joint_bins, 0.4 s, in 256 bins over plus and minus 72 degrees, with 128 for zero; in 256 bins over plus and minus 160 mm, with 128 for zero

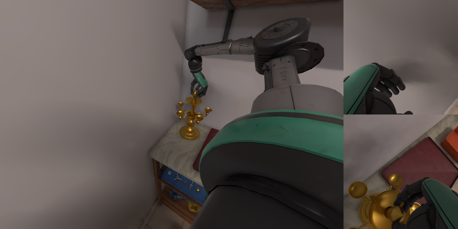R joints -24 121 6 72 109 -90 142, 407 -613 319, 34 8 -94, -82 -46 -33, 22, tips 12 28 123, 24 67 125, 4 64 125, -10 42 56, -22 42 51. L joints -41 12 0 132 3 -54 6, 268 230 -13, -3 4 -100, -100 5 3, 39, tips 15 -20 124, 21 -74 125, 4 -74 126, -12 -75 122, -28 -76 109. Torso joints 378. Base. Head -46 34. Camera 71 -64 604, 57 -59 -57, -72 -70 1

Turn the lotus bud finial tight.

128 128 128 128 128 128 128 26 120 100 140 131 143 133 128 143 135 128 128 128 128 128 128 128 128 128 128 128 128 128 103 128 128 128 128 128 128 128 128 128 128 128 128 128 128 128 128 128 128 128 128 128
